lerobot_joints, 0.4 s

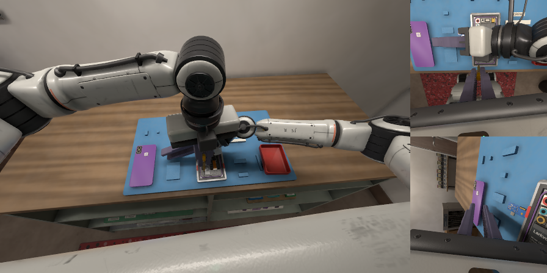R joints 59 38 -89 103 -67 24 -148, 408 78 56, 4 90 -43, -2 -43 -90, 20. L joints 84 8 -80 108 86 -100 105, 331 -31 134, 0 -1 -100, 9 -100 1, 10. Torso joints 408. Base. Head -8 54. Camera 142 -10 506, 58 -8 -81, -13 -99 0
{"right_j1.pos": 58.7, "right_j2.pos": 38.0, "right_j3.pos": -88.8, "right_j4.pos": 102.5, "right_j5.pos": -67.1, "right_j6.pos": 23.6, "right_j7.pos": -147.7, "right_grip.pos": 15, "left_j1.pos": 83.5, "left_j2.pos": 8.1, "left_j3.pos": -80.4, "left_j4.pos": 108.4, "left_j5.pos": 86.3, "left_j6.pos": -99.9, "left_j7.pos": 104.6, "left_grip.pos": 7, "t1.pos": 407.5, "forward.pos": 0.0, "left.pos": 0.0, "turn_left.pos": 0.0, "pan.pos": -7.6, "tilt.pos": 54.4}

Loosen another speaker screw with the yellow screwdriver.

{"right_j1.pos": 58.5, "right_j2.pos": 38.0, "right_j3.pos": -88.7, "right_j4.pos": 102.4, "right_j5.pos": -67.0, "right_j6.pos": 23.6, "right_j7.pos": -147.9, "right_grip.pos": 15, "left_j1.pos": 82.7, "left_j2.pos": 7.7, "left_j3.pos": -79.9, "left_j4.pos": 108.2, "left_j5.pos": 85.6, "left_j6.pos": -100.9, "left_j7.pos": 152.7, "left_grip.pos": 0, "t1.pos": 408.6, "forward.pos": 0.0, "left.pos": 0.0, "turn_left.pos": 0.0, "pan.pos": -7.7, "tilt.pos": 54.4}
